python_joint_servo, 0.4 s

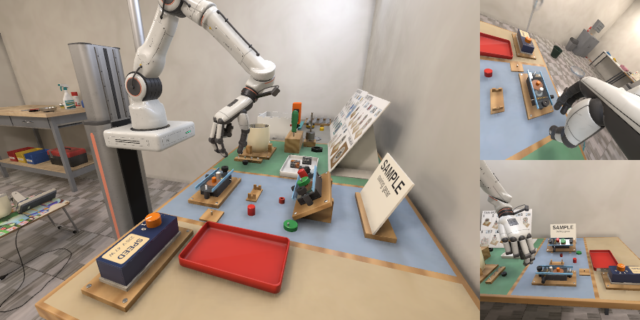R joints -1 28 107 -51 91 125, 495 -97 101, 0 -1 -100, -74 -67 1, 40, tips 21 36 176, 34 97 178, 9 97 178, -14 57 94, -30 56 85. Torso joints 559. Base. Camera 774 -805 340, -31 89 -34, 95 32 -3
arm.servo_j([-0.019, 0.490, 1.864, -0.898, 1.592, 2.176])
arm.gripper.move(0.040)
arm.move_thumb(0.021, 0.036, 0.176)
arm.move_index(0.034, 0.097, 0.178)
arm.move_middle(0.009, 0.097, 0.178)
arm.move_ring(-0.014, 0.057, 0.094)
arm.move_little(-0.030, 0.056, 0.085)
torso.move(0.559)
base.move(0.000, 0.000, 0.000)

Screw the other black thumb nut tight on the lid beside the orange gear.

arm.servo_j([-0.100, 0.626, 1.695, -0.682, 1.758, 2.433])
arm.move_thumb(0.021, 0.036, 0.177)
arm.move_middle(0.009, 0.097, 0.177)
arm.move_ring(-0.014, 0.057, 0.093)
arm.move_little(-0.029, 0.055, 0.084)
